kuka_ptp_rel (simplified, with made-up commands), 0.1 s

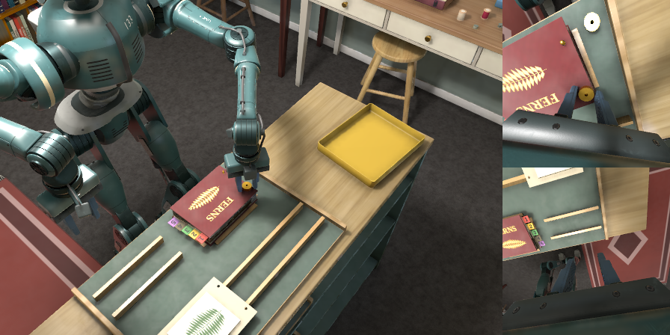R joints -32 131 29 89 -55 82 -163, 465 -378 268, 0 1 -100, 1 -100 -1, 42. L joints 88 6 -98 56 93 -83 -165, 565 28 73, -1 0 -100, 58 81 0, 33. Torso joints 410. Base. Camera 1084 -568 1085, -42 49 -76, 76 64 0

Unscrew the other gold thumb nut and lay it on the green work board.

L: PTP_REL {A1 0.00, A2 -0.01, A3 0.01, A4 0.06, A5 -0.01, A6 0.00, A7 0.06}
L: GRIP(0.0)
